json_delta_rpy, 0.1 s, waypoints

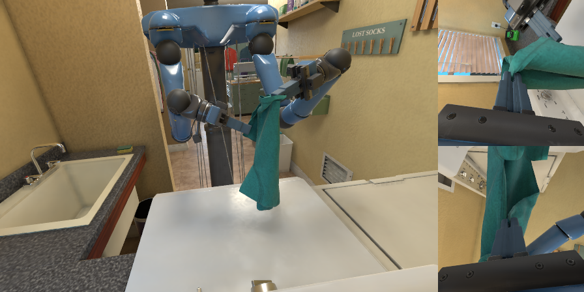R 536 31 1269, 24 88 -42, -94 10 -33, 3. L 582 110 1368, 31 -90 -32, -11 30 -95, 4. Base. Camera 1113 -103 1478, -91 7 -40, 11 99 -7

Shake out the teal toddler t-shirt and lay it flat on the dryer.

{"right": {"position": {"x": 4.3, "y": -13.3, "z": 11.8}, "rotation": {"roll": -4.5, "pitch": -8.4, "yaw": -3.9}}, "left": {"position": {"x": -0.6, "y": -2.3, "z": 2.7}, "rotation": {"roll": 1.2, "pitch": 0.5, "yaw": 9.2}, "grip": 0.00}, "base": {"forward": -0.2, "left": 0.5, "turn_left": 0.0}}
